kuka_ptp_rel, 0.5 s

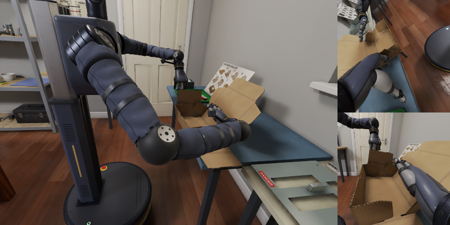R joints 43 46 -55 78 135 -62 -57, 508 -133 826, -30 62 -72, 47 76 46, 30, tips 56 104 74, 27 143 97, 4 154 102, -18 145 97, -40 123 85. L joints 73 63 -80 114 99 -64 -39, 437 203 866, -1 12 -99, -9 99 12, 96, tips 15 13 123, 23 -106 124, 6 -106 126, -10 -40 66, -22 -39 60. Torso joints 633. Base. Camera 209 -732 1182, 17 88 -44, 98 -16 6

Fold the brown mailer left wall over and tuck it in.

R: PTP_REL {A1 -6.29, A2 -1.14, A3 1.74, A4 0.62, A5 -1.43, A6 2.99, A7 -7.82}
R: GRIP(28.9)
L: PTP_REL {A1 -0.01, A2 -0.26, A3 -0.03, A4 -0.39, A5 0.06, A6 -0.08, A7 -0.12}
